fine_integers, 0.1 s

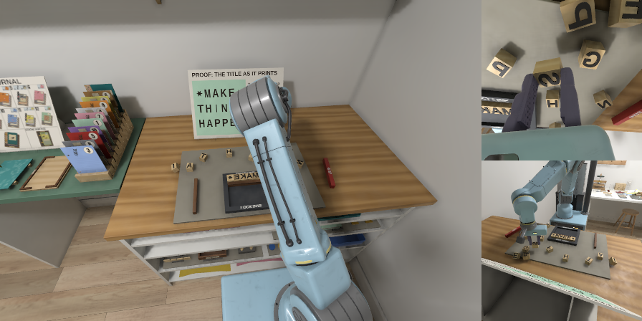R 627 -27 68, 0 0 -100, 37 -93 0, 29. Camera 20 175 620, 68 -8 -72, -12 -99 0
62728,-2665,6804,30827,5924,2,2870

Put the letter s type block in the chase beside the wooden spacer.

59535,777,8428,29975,9348,10,0
